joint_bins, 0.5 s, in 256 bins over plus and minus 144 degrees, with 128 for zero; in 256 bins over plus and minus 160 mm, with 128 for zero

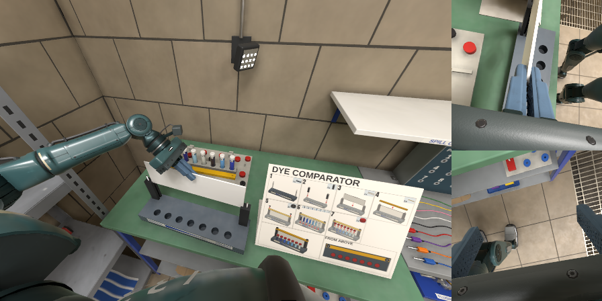R joints -66 48 20 135 -149 52 -152, 201 -368 864, 33 1 -94, -2 -100 -1, 110. L joints 48 65 -53 103 113 -72 -66, 422 216 1041, -5 -69 -72, -100 4 2, 4. Torso joints 502. Base. Head 15 40. Camera 112 22 1439, 74 20 -64, 26 -97 0

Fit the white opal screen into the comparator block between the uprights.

128 128 128 128 128 128 128 255 126 127 127 127 127 130 126 1 128 128 128 128 128 128
